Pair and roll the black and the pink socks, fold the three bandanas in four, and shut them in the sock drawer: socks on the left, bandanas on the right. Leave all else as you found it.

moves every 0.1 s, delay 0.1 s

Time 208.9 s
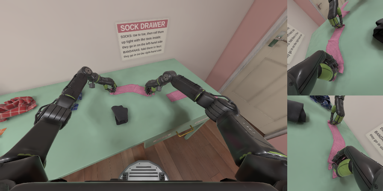C548 R515629376497600502414496550000t516545620i521558624m504559623r487559621l472561609e582580304 L441630381503600502409504458000t517453619i521440624m504442624r488442622l472439609e413582299 E500548

R499503499t502520490i499485494r500498500 Lm501507498
Rt502521490m500495498 L501503499r500502500
Ri498484494m501494498r500498500l500499500 Lt501481491i499517494l500501500
Rl500499500 Lm500507497
R500503499t502521489i498483494 Lr500501500l500501500
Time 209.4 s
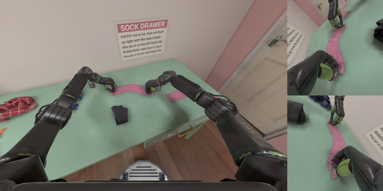C548 R514629377496600502414496550000t517545621i522558624m504557623r487555621l472557610e581580305 L442630382504600502409504458000t518453620i522440625m505443624r488445622l472443609e413582300 E500548

Rt502522489m500494498r500499500l500498500 Lt501480489i498518493m500508496r500502500l500502500
Ri500483493 Lt501479489m500508497
Ri500482493r500499500
Rt503523488i499482493m500493497r500499500
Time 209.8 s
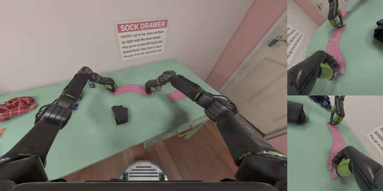C548 R514629377496600502414496550000t517545621i521557625m504557624r487554621l472555610e581580305 L442630382504600502409504458000t518453620i522440625m504444624r488446622l472445609e414582300 E500548

Rr500499500l500499500 Li498519493m501508497r500501500l500501500
Rt502524488r500499500 L501503498
R501500499i499481492r500499500 L501500498
R501496499 L501496498t501478488m500508496r500501500
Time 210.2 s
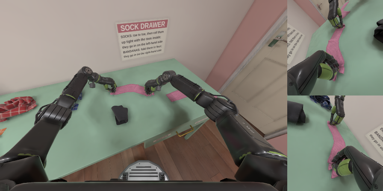C548 R514628377496600502414496550000t516545621i520557625m503555624r487553621l472554610e581580305 L442629382504600502409504458000t518454621i523441626m505445625r488447622l472446609e414582300 E500548

R500487498m501493497r500499500l500499500 L501487498
R500478497r500499500 L502478497t501482490r500501500l500501500
R501474495500500499500 L504473495500500501500t502483491i497515493
R502475493499500498500i493483493r500499500l501499500 L505474493499500503500
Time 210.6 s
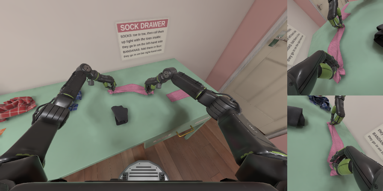C548 R514622375497600502414497550000t517548621i526556625m504554623r487552621l472553610e583578304 L443623381503600501409503458000t516447618i523445625m504448623r488448622l472446609e412581298 E500548

R503475493498500497500 L505475492498500503500m501506497r500501500
R503476493498500496500i495482492 L505476491498500503500t503484491i496516493l501501500
R502476492498500497500t505521489i498480492m501493497 L506476491498500503500
R503477491498500497500 L506476491499500504500m500507497
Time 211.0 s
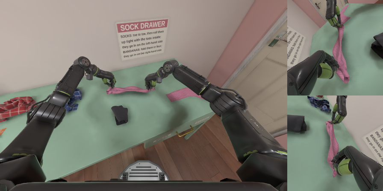C548 R515613373501600500414501551000t513548620i522557626m503555624r487551621l473553610e584572306 L444614378499600499409499458000t516447619i523444625m505447624r488449622l472447609e410579299 E500548

R503476491498500497500m501492497r500499500 L506476491499500504500
R503476491498500497500t507522488i501479491l500499500 L506476491498500503500
R503477491498500496500 L505475491498500503500t503483490
R503476491498500496500t507523488m501491496r500499500e500483504 L505476491498501503500i500519492r500501500
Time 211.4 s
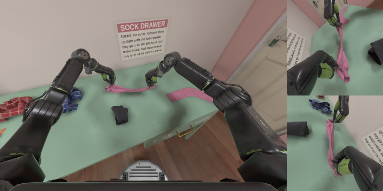C548 R516602369506600496414507551000t513548621i523555626m504556625r487550621l473552610e586567307 L447603374493600497410492458000t515447619i520443625m504448624r488449622l473448609e408575299 E500548

R503476491498500497500i495483492l500499500e500483504 L506476491498501503500
R504477492498500497500i494486493 L506476491498500503500i498518492
R503482493498500498500 L505480493499500503500i495514493l500501500
R501486495499500498500i497484492 L504486494499500502500i495513494m501507497
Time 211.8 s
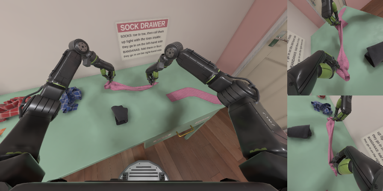C548 R517593366511599494415513550000t512550620i522552625m503556625r487549621l473551610e586560308 L448594371489599495410488459000t516446619i525448624m504448624r488450622l473448609e408571301 E500548

R501493497i495485493 L502493496
R500497498 Li497515493
hold
R501499499
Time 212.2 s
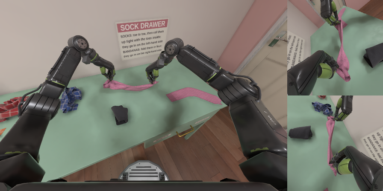C548 R518590365513599493415515550000t513550620i525551625m503557625r487549621l473551610e586558309 L449590370487599494410486459000t515447619i521445625m504448624r488450622l473449609e409569302 E500548

L501498499i499517492
hold
hold
R501498499
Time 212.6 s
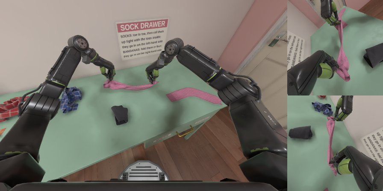C548 R518590365513599493415515550000t513550620i525551625m503557625r487549621l473551610e586558309 L449590370487599494410486459000t515446619i522445625m504448624r488450622l473449609e409569302 E500548

hold
hold
hold
hold
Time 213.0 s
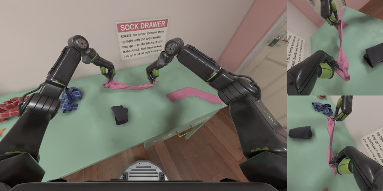C548 R518590365513599493415515550000t513550620i525551625m503557625r487549621l473551610e586558309 L449590370487599494410486459000t515446619i522445625m504448624r488450622l473449609e409569302 E500548

hold
hold
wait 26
B500498500
B502493502
